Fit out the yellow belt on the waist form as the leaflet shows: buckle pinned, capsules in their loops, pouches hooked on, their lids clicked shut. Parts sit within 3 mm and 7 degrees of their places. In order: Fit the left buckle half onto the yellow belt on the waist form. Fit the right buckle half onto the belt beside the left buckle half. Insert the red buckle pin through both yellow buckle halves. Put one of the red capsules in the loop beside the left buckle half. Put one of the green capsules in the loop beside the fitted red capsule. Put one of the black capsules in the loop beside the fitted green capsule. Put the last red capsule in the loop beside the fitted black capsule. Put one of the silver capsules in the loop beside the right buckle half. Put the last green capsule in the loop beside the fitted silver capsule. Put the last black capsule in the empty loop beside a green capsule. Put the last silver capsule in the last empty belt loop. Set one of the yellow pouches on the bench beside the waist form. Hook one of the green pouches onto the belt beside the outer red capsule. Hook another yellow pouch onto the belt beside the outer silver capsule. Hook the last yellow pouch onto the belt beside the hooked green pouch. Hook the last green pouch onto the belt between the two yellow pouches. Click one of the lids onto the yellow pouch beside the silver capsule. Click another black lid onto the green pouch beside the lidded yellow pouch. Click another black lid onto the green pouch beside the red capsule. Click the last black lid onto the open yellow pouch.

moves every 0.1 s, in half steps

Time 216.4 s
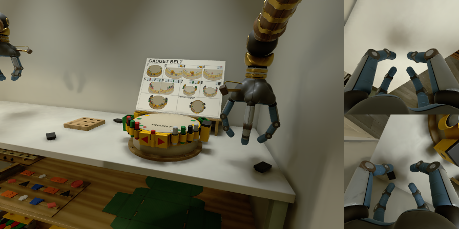C514 R561551384499600500541500591069t500456679i544501679m500544679r456500679e529435295 L276522498500600500597500477049t500535679i534500678m500465679r465500679e309486406

R512526484
R502516493
hold
hold
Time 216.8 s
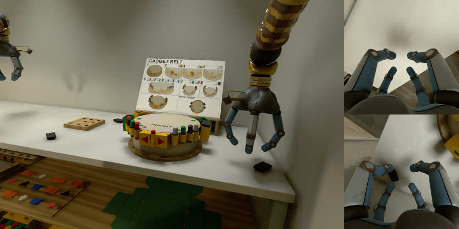C514 R563556382500600500542500591069t500456679i544501679m500544679r456500679e528438295 L276522499500600500597500477049t500535679i534500678m500465679r465500679e309486406

hold
hold
R498508499
R498520499e500508515
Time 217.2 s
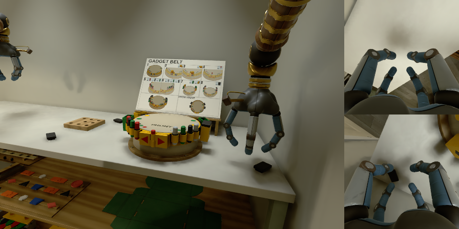C514 R563556382500600500542500591069t500456679i544501679m500544679r456500679e528438296 L276522498500600500597500477049t500535679i534500678m500465679r465500679e309486406

R495534497e497516519
R497542497500500500500e493524520
R495540497
R495530497
